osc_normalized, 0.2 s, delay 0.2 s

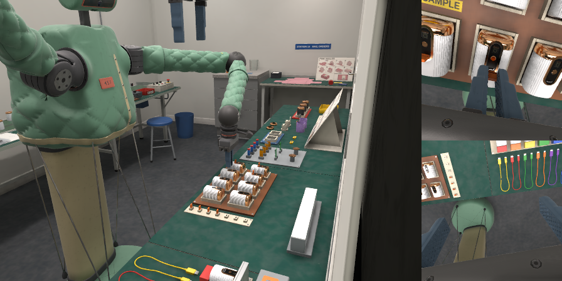R 675 -401 616, 0 0 -100, 0 -100 0, 110. L 606 111 89, 0 0 -100, -8 -100 0, 11. Camera 958 -1063 624, -33 89 -33, 94 34 -3

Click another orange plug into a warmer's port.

[0.000, 0.003, 0.001, 0.000, 0.000, 0.000, -1.00, -0.013, 0.002, -0.008, 0.000, 0.000, 0.000, 1.00]
